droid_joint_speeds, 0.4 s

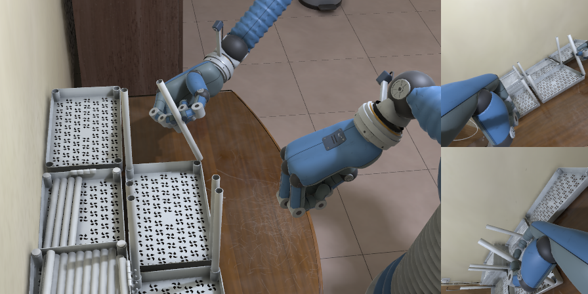R joints 95 42 42 76 66 -34 -39, 851 -216 859, 13 99 -1, 91 -12 -41, 0, tips 31 57 175, 33 91 178, 11 72 101, -19 69 90. L joints 118 50 73 120 -108 -72 73, 647 220 994, 0 0 -100, -100 0 0, 0, tips 37 -70 129, 32 -76 198, 10 -70 120, -18 -65 106. Torso joints 166. Camera 989 1123 1978, -13 -73 -67, -99 15 4

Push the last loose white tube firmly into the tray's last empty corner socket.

[-0.04, -0.01, 0.02, -0.02, 0.01, -0.01, -0.03, 1.00, 0.000, 0.000, 0.000, 0.000, 0.000, 0.000, 0.000, 0.000, 0.000, 0.000, 0.000, 0.000, 0.00, 0.00, 0.00, 0.00, 0.00, 0.00, 0.00, 1.00, 0.000, 0.000, 0.000, 0.000, 0.000, 0.000, 0.000, 0.000, 0.000, 0.000, 0.000, 0.000, 0.000]
